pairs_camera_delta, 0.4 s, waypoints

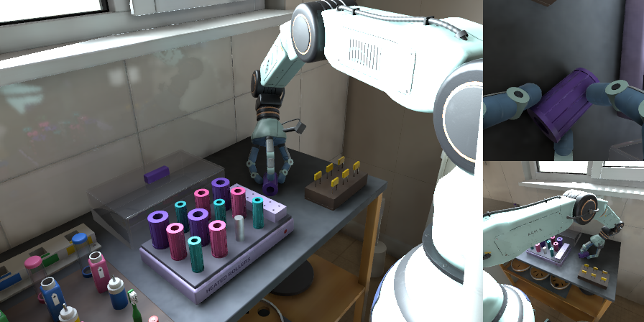R 73 42 965, 2 98 -21, -89 -8 -46, 44, tips 0 -30 146, 27 15 145, -25 14 146. Base. Camera 1272, -5 -89 -46

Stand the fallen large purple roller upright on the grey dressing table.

position x=+1 y=-2 z=-1 rotation rx=+3.3 ry=+7.0 rz=-4.6 grip=-15 thumb thumb_x=+0 thumb_y=+1 thumb_z=+0 index index_x=-4 index_y=-2 index_z=-1 middle middle_x=+2 middle_y=-1 middle_z=-1
